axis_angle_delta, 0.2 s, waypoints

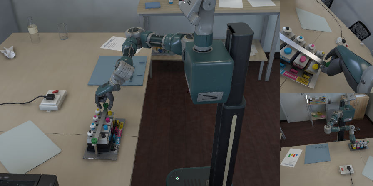R 491 -57 859, 0 1 -100, 99 -13 0, 14, tips 18 27 124, 15 69 126, 6 43 75, -10 40 66, -21 39 60. Base. Camera 312 1151 1768, 1 -82 -57, -100 3 -5

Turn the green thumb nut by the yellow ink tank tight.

position: -1.5 -1.4 0.1; rotation: 0.37 -0.01 -0.93 0.1; gripper: 1.7; thumb: -0.3 -0.3 0.0; index: 0.0 0.0 0.0; middle: 0.0 0.0 0.0; ring: 0.0 0.0 0.0; little: 0.0 0.0 0.0
